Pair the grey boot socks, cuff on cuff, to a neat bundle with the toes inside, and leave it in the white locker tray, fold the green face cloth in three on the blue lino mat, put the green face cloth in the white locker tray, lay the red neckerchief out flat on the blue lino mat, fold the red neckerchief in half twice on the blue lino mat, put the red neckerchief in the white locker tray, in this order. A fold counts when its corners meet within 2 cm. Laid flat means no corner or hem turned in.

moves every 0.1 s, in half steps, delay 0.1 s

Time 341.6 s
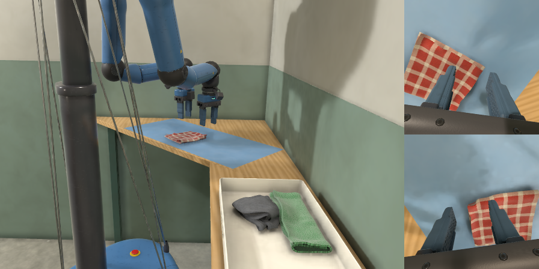C516 R509591605498600502421500439050e477527530 L483590634500600499562500578047e411532596

L512496516500540500500
hold
hold
hold
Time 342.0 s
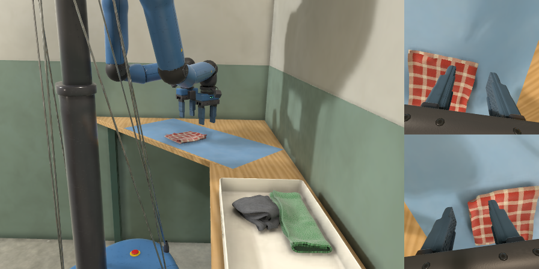C516 R508590607500600500421500439050e477526533 L485590637500600499579500561047e415533597

hold
R495524507 L505524495500502502500
R491548514498502502497 L512548491498502502500
R491556516497502505500 L516556490497502503500
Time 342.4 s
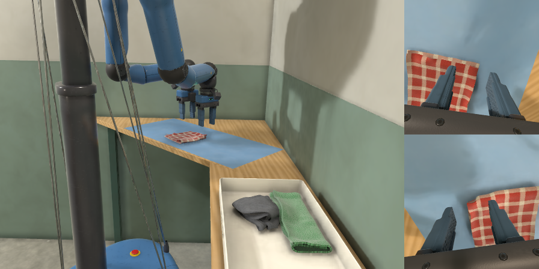C516 R507594608500600499421499439050e477526534 L485593636499600500580501560047e415533598

R493554516497502505500 L514554491497502503500
R493548514498502502500 L512550489498502502500
R492542510 L508544490
R495534503 L505534495500500500500
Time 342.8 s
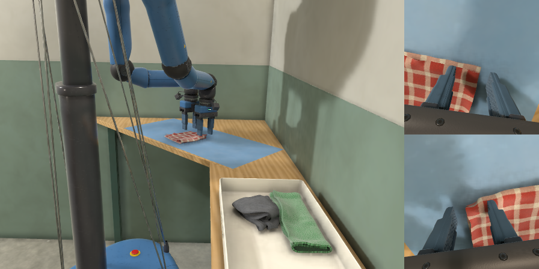C516 R505605611497600497420496440047e479522541 L488605634497600498580504559047e419533600

R498524500 L502524498
R500514500 L500512500
R500512498500500502492 L498510500500500500491
R495512497498500502500 L495510497498500502500
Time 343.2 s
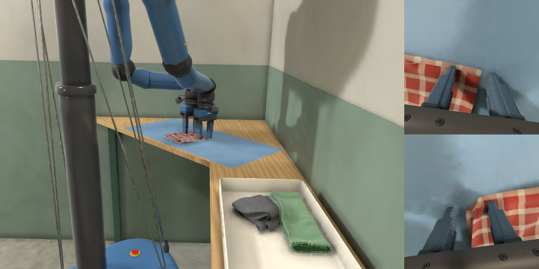C516 R505609611497600498420496440047e480520544 L489609633497600498580504559047e421533601

R492512493497500503483 L492510493497500503483
R488512490497500505500 L490510492497500503500
R485512487495500505481 L486510491497500505482
R485512487497500505500 L486510491
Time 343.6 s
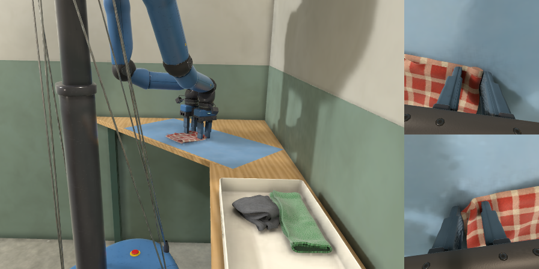C516 R504609611495600497420494441025e480521544 L488609632495600496580507559025e421533601

R487512488497500505490 L488510492498500502491
R489512488495500505500 L486510493497500505500
R489512488497500505493 L487510495497500505493
R492512490498500502493 L489510494497500503493
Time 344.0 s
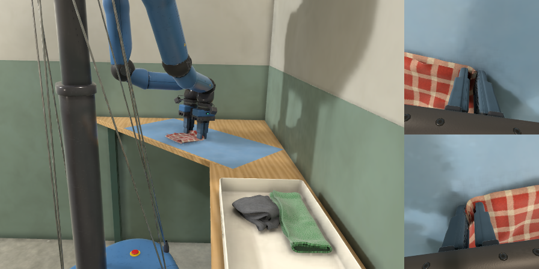C516 R502608610492600495420491441011e480521544 L486609631493600495580509559009e420533600

R494512491498500500495
R494512493498500500495
R494512493498500502495
hold
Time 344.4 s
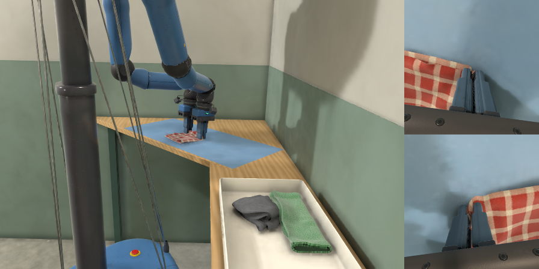C516 R501608609492600495420491441009e479521543 L486608630493600494580510559007e420533600

R496512493498500500500
R497514495
hold
hold
hold
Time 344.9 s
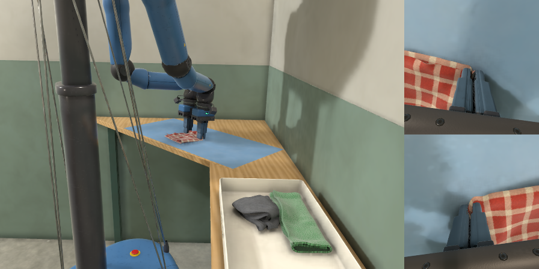C516 R501608609492600495420490441007e480521543 L486608630493600494580510559007e420533600

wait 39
R497510495 L494506499
R494488493502500500500 L491484498500500498500
R490462490505500497500 L489458496503500493500
R490446490509500494500 L490442494502500489500
R490438490509500494500 L490438492502500489500
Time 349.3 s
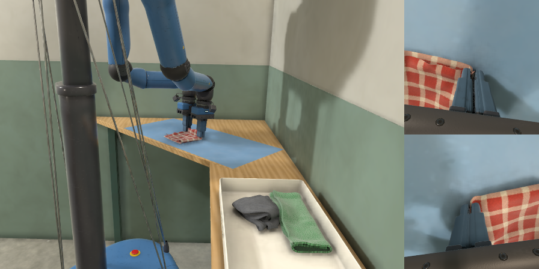C516 R501604608493600496420492441003e477524538 L484604630495600494580507559006e416533598

R490438492509500496500 L490438492502500491500
R492444493509500496490 L492444493502500491500
R497466497 L496468499
L498492500
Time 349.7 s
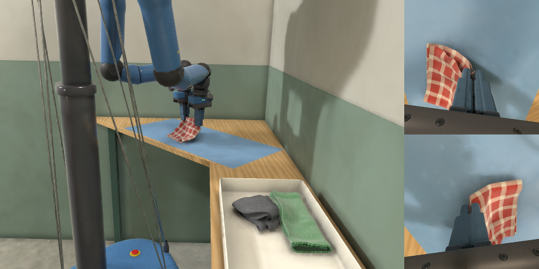C516 R498591607497600504420500441003e473528529 L482591628503600496581500559006e409532595

hold
R500500500
hold
hold
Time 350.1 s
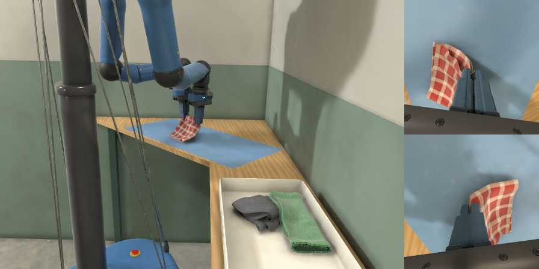C516 R499590607497600504420500441003e473528529 L482590629503600496581500559006e409532595

hold
hold
R507518505 L508518507
R515534511 L515534511
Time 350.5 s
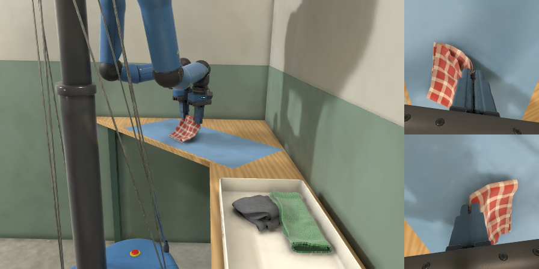C516 R498590607497600504420500441003e473528529 L482590628503600496581500559006e409532595

R519540514 L517540513
R519540514 L518542515
R517540513 L519540514
R517536511 L517538511500500498504
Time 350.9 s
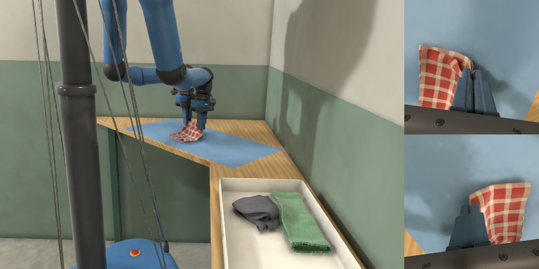C516 R502598609497600504420500441003e476526533 L486598631503600496581500559006e413533597

R510522506 L512528508
L507518505500500500514
L507514505
L505514505
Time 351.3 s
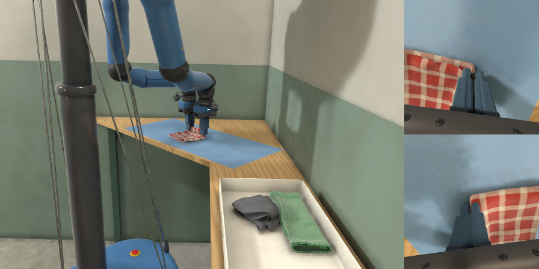C516 R504604611497600504420500441003e477525536 L489605633503600495581500559008e417533599

L503508503
hold
hold
hold
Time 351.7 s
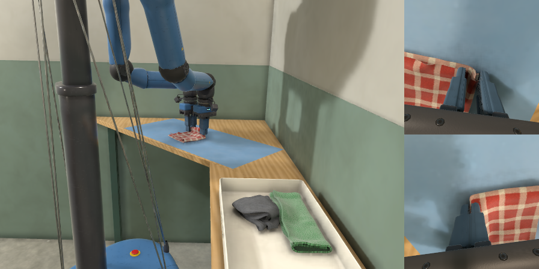C516 R504603611497600504420500441003e477525536 L489607634503600496581500559020e418533599

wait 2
L498506498500500500494
L497510497500500500490
L497508497
L498504498
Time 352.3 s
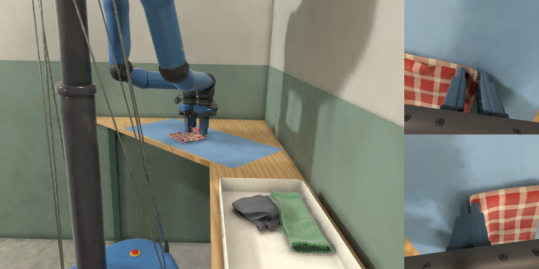C516 R504603611497600504420500441003e477525536 L489608634503600496581500559020e418533599

hold
L498502498500500500494
L498502500500500500494
L500502500
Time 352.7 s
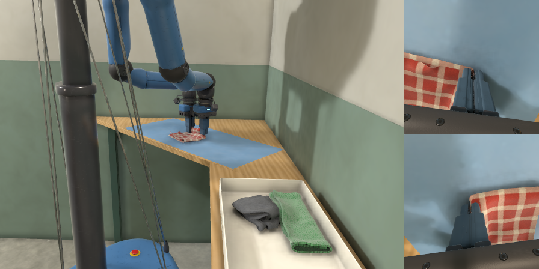C516 R504603611497600504420500441003e477525536 L489608633503600496581500559005e418533599

hold
hold
L500502500500500500490
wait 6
R495482495 L493476495
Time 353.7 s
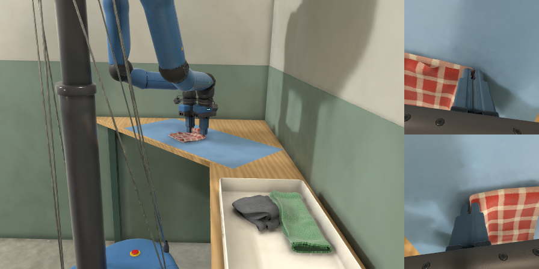C516 R504603611497600504420500441003e477525536 L489608633503600495581500559005e418533599

R488464490 L485450489
R483458487 L481440486
R483458487 L481440486
R483454487 L481438486
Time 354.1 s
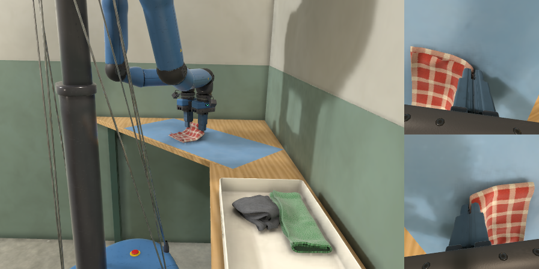C516 R502597609497600505420500441003e475527533 L486600632503600496581500559005e414533597

R483448487 L481438486
R480442484 L478436484
R478438482 L478434482
R479438478 L479434478
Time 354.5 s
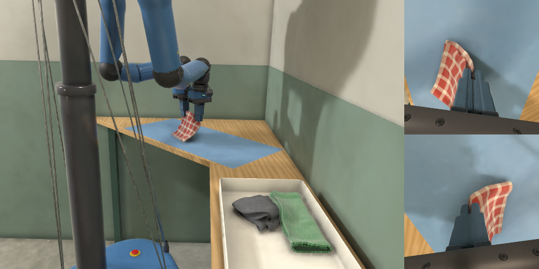C516 R498585606497600505420500441003e473528528 L482586628503600496581500559005e408532594

R484440473 L481440471500498500500
R495454458502496498500 L494454456502496498500
R508468445503492497500 L506468441503492495500
R520480434503490495500 L513478428503490495500
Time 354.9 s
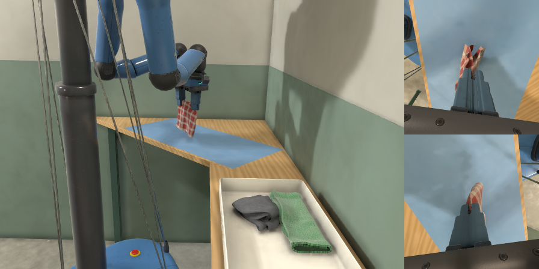C516 R495573600498600505420502440003e471530522 L478573621504600497580498560005e404531593

R527486428505490495500 L519484420503490493500
R526488425505490495500 L521488420502490491500
R526488425505490493500 L521488420502490491500
R527488427503490493500 L521486418503490493500
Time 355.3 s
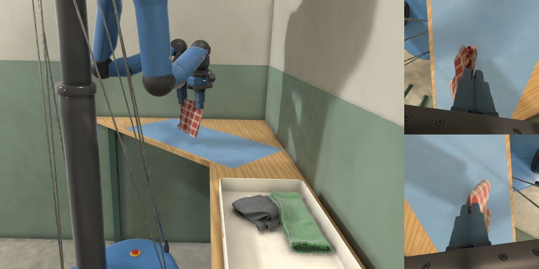C516 R500569584501600510425507434003e467532509 L482569605509600501575493566005e399531598

R527486427503490495500 L521486418503490493500
R527486427505490495500 L521488418503490493500
R527488427505490493500 L521488420503490493500
R527488427505490493500 L521488418505490493500
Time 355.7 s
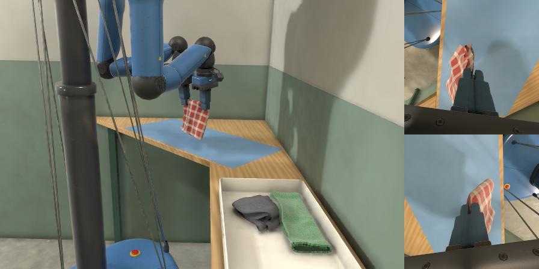C516 R506566568504599514431512429003e460533497 L486566587514599505569487571005e404531604

R524488431505490493500 L520488424505490493500
R515492458 L512492452501494496500
R505498487
L500500500
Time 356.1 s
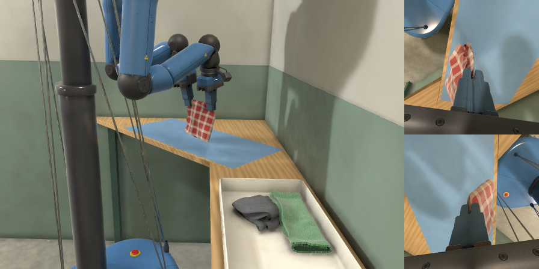C516 R511564554507598517436518425003e453532491 L490563572518598509564481575005e413533604

hold
hold
hold
hold
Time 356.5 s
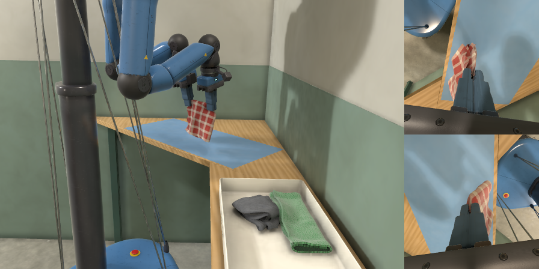C516 R511564554507598517436517425003e453532491 L490564572518598508564482575005e413533604

R502500498
hold
hold
hold
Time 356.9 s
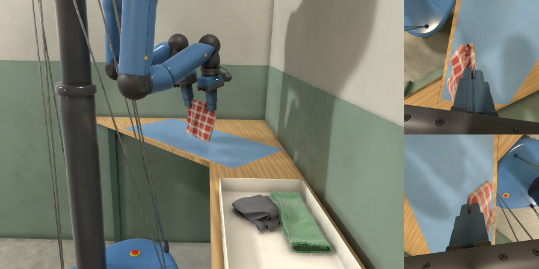C516 R511564554507598517436517425003e453532491 L490564572518598508564482575005e413533604

hold
hold
hold
hold
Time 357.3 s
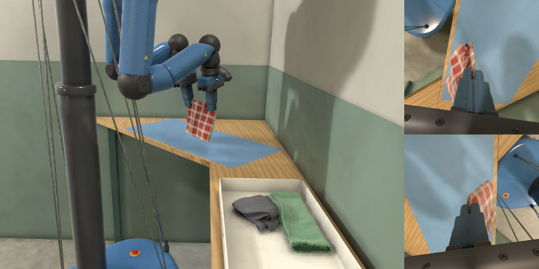C516 R511564554507598517436517425003e453532491 L490564572518598508564482575005e413533604

hold
hold
hold
hold
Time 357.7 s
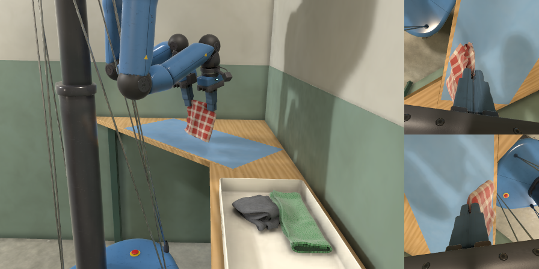C516 R511564554507598517436517425003e453532491 L490564572518598508564482575005e413533604

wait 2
B500498497
B502492490
B503483481
R503500495 B504475472
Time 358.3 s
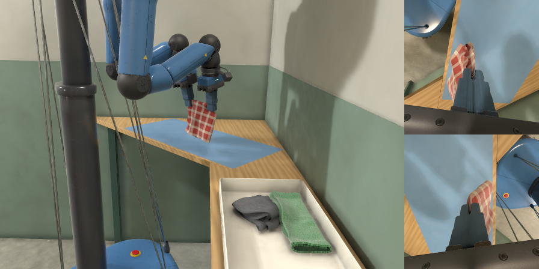C516 R512564552508598516435517426003e453532489 L491564570519598508565482574005e415533603

B506467462
B507460454
B507454447
B507448440
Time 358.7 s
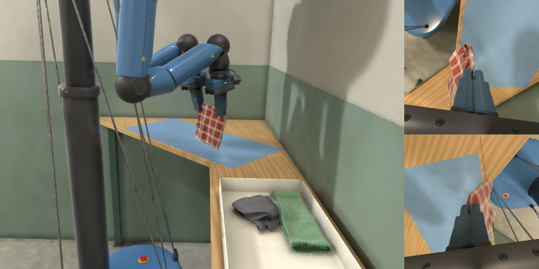C516 R520564530509598515427517433003e454532475 L501564550519598506573482566005e429533591

B508444434
B508441431
B508438428
B508435425
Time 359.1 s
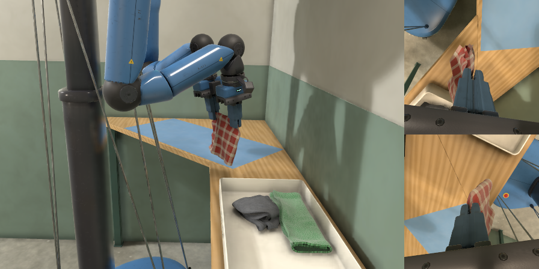C516 R528564490512598513416517449003e453532448 L513564514520598502584482551005e451533568

B509436425
L498498498 B509437427
B508439429
B507442432
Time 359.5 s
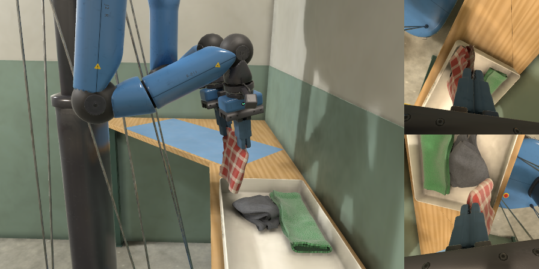C516 R528564448514598511407517467003e444532419 L518564474520598498593482533005e470533536

B507447437
B507452443
B507457450
B506464458
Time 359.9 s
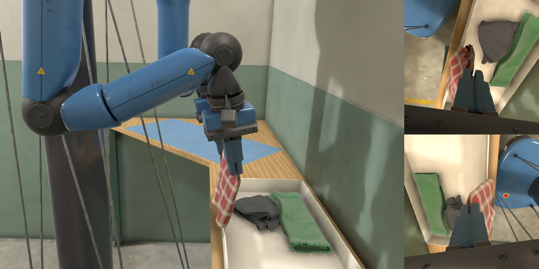C516 R517564402517598508402518488003e432532396 L514564430519598494598482512005e479533506

B505471467
B504479476
B503488485
hold
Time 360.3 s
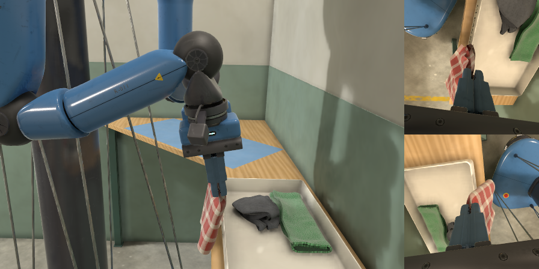C516 R509564381517598506402518499003e423532385 L508564409518598492598482501005e482533488

hold
hold
hold
hold
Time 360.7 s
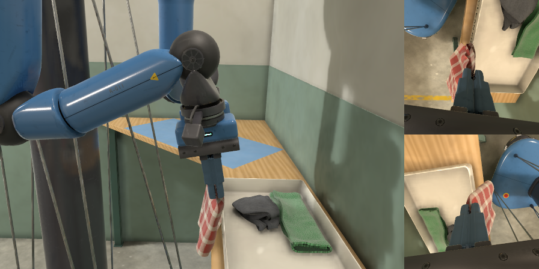C516 R508564381517598505402517500003e422532384 L508563408518598491598482500005e483533487

hold
hold
hold
hold
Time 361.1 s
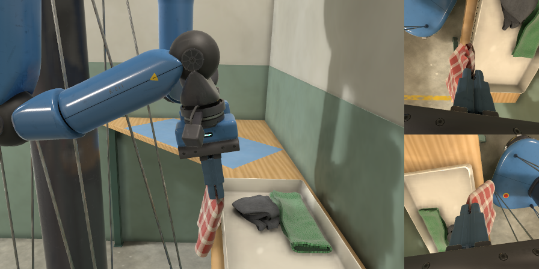C516 R508564380517598506402517500003e422532384 L508563408518598492598482500005e483533487

hold
hold
hold
hold
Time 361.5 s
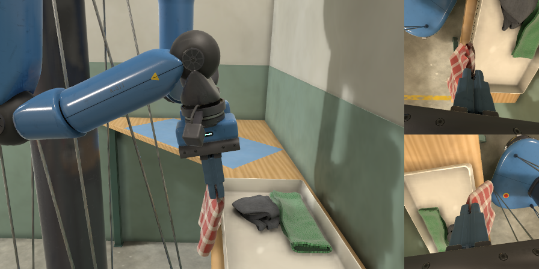C516 R508564381517598505402517500003e422532384 L508563408518598491598482500005e483533487

hold
hold
hold
hold
